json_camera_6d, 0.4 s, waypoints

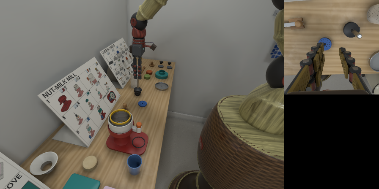R -21 -121 830, -2 83 56, 24 -54 81, 32. Base. Camera 574, 3 -82 -57
{"arm": {"position": [-0.021, -0.121, 0.830], "rotation": [-0.971, -0.151, 0.188, 0.240, -0.541, 0.806], "gripper": 0.032}, "base": [0.000, 0.000, 0.000]}

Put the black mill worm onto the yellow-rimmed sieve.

{"arm": {"position": [-0.007, -0.152, 0.890], "rotation": [-0.970, -0.153, 0.187, 0.241, -0.549, 0.800], "gripper": 0.032}, "base": [0.000, 0.000, 0.000]}
